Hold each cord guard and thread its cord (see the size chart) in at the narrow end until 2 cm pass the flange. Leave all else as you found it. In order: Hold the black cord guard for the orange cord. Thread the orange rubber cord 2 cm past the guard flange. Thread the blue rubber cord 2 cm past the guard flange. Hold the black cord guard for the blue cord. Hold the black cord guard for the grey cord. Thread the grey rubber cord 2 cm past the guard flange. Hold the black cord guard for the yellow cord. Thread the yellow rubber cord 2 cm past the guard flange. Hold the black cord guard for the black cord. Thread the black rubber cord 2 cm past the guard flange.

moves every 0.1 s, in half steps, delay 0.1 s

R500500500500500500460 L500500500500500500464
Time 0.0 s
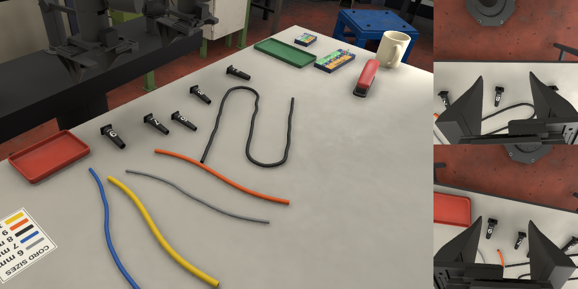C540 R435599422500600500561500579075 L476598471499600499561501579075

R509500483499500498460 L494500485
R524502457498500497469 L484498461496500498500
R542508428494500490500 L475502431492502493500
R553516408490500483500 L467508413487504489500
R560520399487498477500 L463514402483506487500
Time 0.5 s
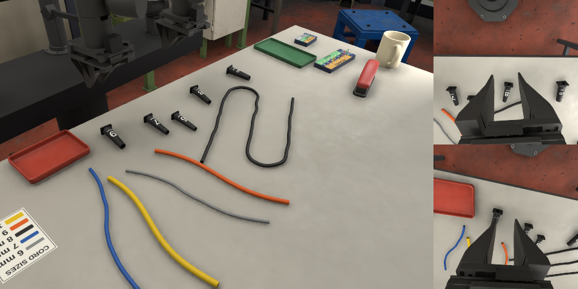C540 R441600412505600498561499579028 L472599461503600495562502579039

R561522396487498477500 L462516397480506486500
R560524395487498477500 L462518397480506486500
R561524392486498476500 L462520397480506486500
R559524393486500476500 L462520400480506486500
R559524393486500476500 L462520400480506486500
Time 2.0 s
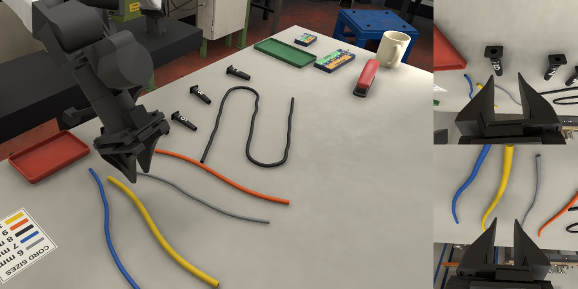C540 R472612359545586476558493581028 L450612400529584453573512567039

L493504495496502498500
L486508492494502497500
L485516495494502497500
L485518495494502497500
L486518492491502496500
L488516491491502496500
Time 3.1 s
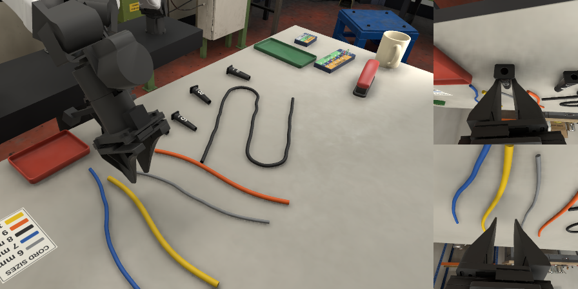C540 R472612359545586476558493581028 L446619398532578447575514565017

hold
hold
L499478503496500505500
R505502502 L504454507491502508500
R525498516 L510444517480506514500
R548494532 L523448524471506519500
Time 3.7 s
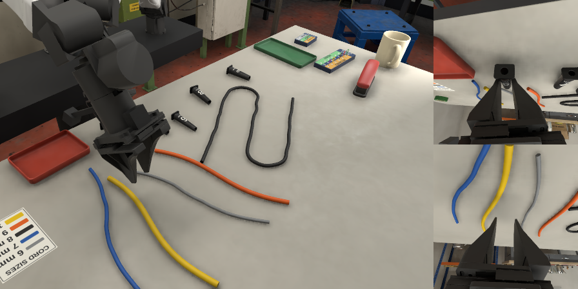C540 R473611359545586476557493582028 L446615399529578444575518564017

R573494555 L535460533466506522500
R585498569 L539472536464506522500
R588502574 L538486543466506522500
R584508572 L535492545467508523500
R566518555 L535494545467508523500
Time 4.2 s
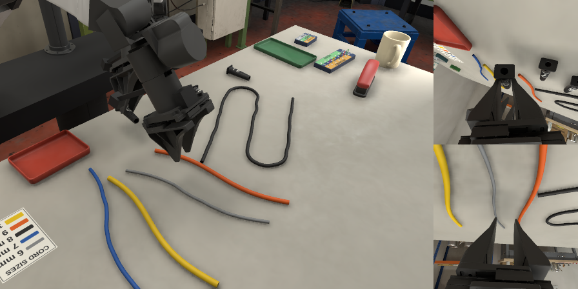C540 R492610373546585476557492582028 L455608408513562423572548550017

R545526539 L536490544467508523500
R523522524 L535490542466506522500
R509512511 L534490540466506522500
L527492535471506519500
L520492528478506515500
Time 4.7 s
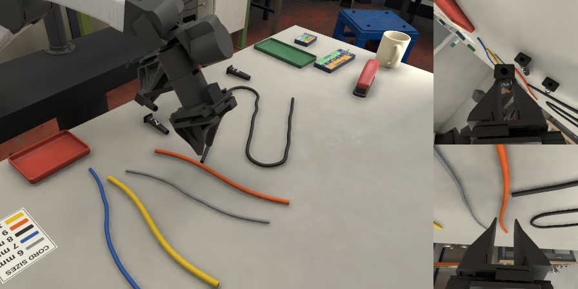C540 R499613381546586476557492582028 L464608418499540408563572530017

L511492515
hold
L501496502498500501500
hold
R501506497
R500526500500502504500
R503546505502502508500
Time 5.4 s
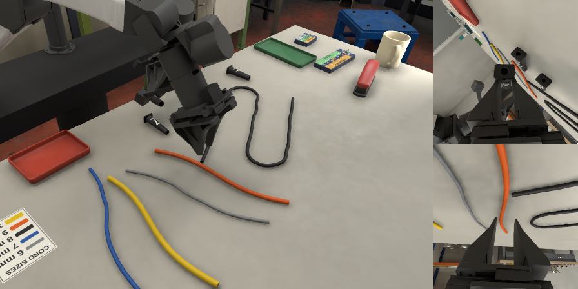C540 R499613380546586476557492582028 L466607421495533406560576524017

R501556502503504510500
R501550502502504508500 L500496500
R499538503
R499526503501500502472
R499518503501500502500
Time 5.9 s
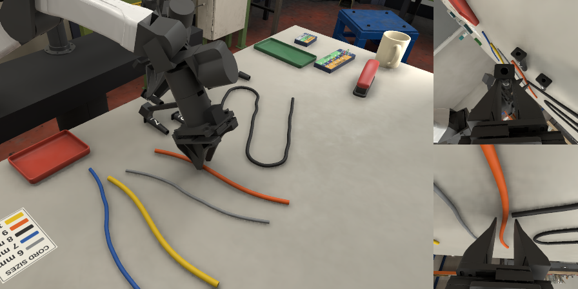C540 R499624381540589477559494581028 L466607421495533406560576524017

hold
hold
R504510511
R499490514
R494466517
R487434521
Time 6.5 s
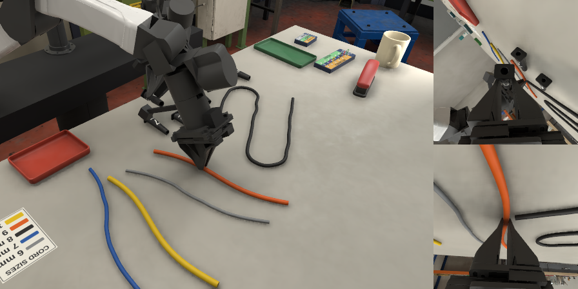C540 R498623381539589476560496580008 L466607421495533406560576524017

R484406521
R485390518
R490396515
R497430511
R499466507
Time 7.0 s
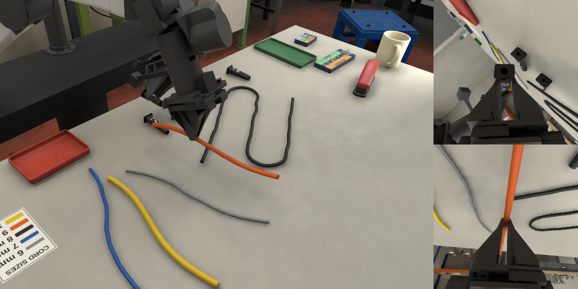C540 R494607384538590477559496580008 L466607421495533406560576524017

hold
hold
hold
R484484500502502499500 L473498497497498502500
R461484497504504500500 L443500493495496503500
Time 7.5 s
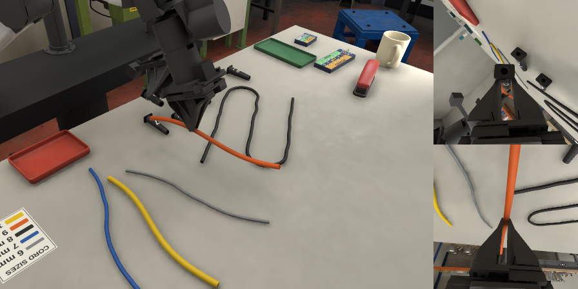C540 R493604385538590477559495580008 L466607421495533406560577524017

R449488499511508503500 L420504488490492506500
R450494496517516506500 L414506482486490508500
R451498498520520511500 L428508479487490510500
R448502502521520513500 L453504478491492508500
R457502509518516511500 L476502486494496506500
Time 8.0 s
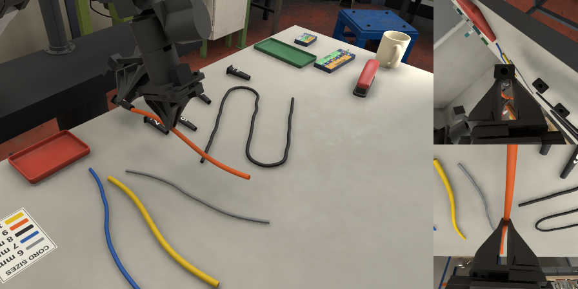C540 R481603384530594484568491572008 L448609417501525403554581521017

R472500511512514505500 L491498492497498502500
R486496508505508502500
L501496497
hold
hold
L495482496497500499509
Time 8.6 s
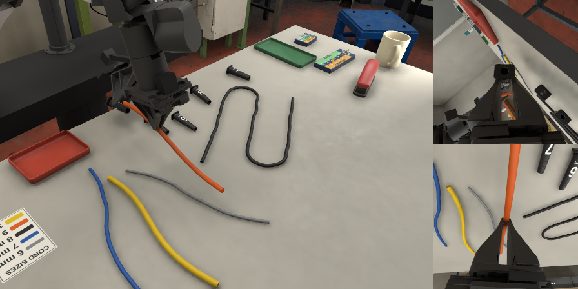C540 R476605386524597490574489567008 L446609416502524403553582521017

L492468493
L489460493
L489460493
L492468493
L494478497
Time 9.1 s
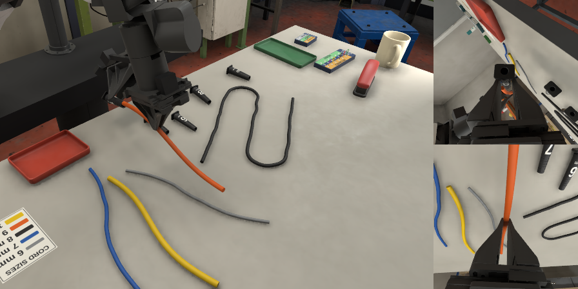C540 R476605386524597490574489567008 L445604415502524403553582521017

L496486498
hold
hold
R501492506501500497500 L498488497497500502500
R501494513
R499494510499500498500 L496488498
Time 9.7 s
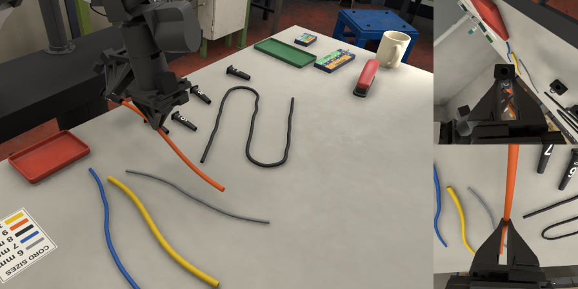C540 R476605387524597490574489567008 L444602414502523403553582521017

R502494508
R504494507
hold
hold
hold
R498496501
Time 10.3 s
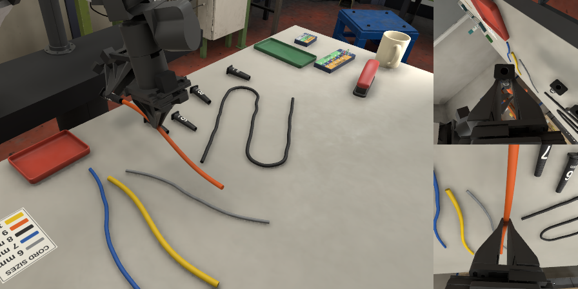C540 R475605388524597490574489567008 L444602414502523403553582521017

R495496503
R493498511
R489498513
R484496516498500497500
R480496521497502495500
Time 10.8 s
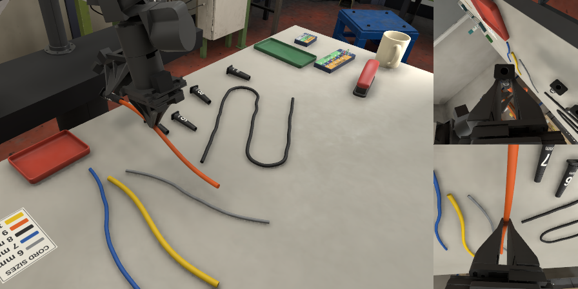C540 R473606390524597490574489567008 L444602414502523403553582521017

R472496527496502493500
R464498534496504493500
R452502541494504494500
R447506544494504494500
R445508545494502494500
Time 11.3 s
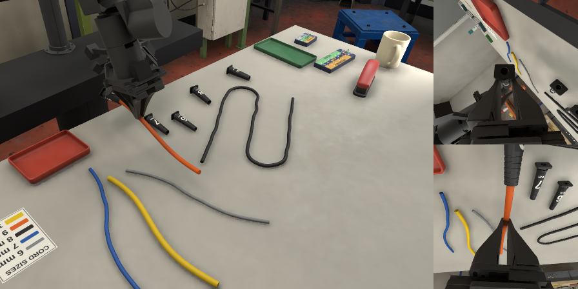C540 R464607398528595486575488566008 L444602414502523403553582521017

R446510547495502496500
R448512546495500498500
R450514542497500502500
R457514534498498504500 L504486495
R464512530501498506500
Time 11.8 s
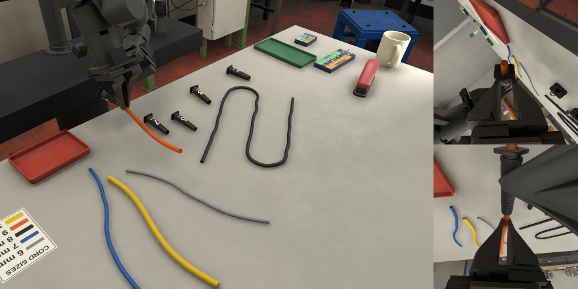C540 R456607405536590477575486565008 L443603415500525403553582521017

hold
R477510520
hold
hold
R475512521
R471514521508498509500
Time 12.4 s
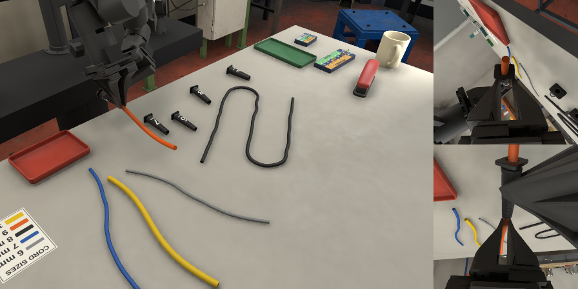C540 R455607406537589476575486565008 L443603415500525403553582521017

R471514521509498511500
hold
hold
hold
hold
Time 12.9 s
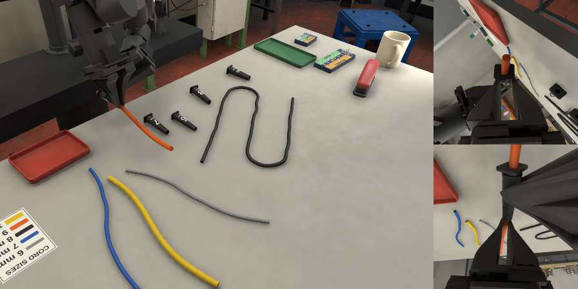C540 R454608407537590477575486564008 L443603415499525403553582521017

hold
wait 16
R483510514 L509482492493494499490
R491500512
R501490511 L513480490493494499526
R503490510 L512482493
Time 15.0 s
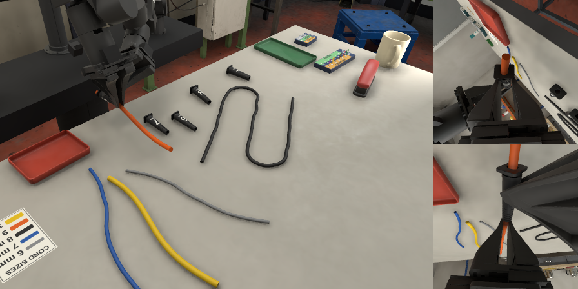C540 R454607407535591477575487564008 L443603415500525403553582521021

R502494508
L509488495
L509490500497496499500
L509486520502496499500
R510496501 L511486540507498496500
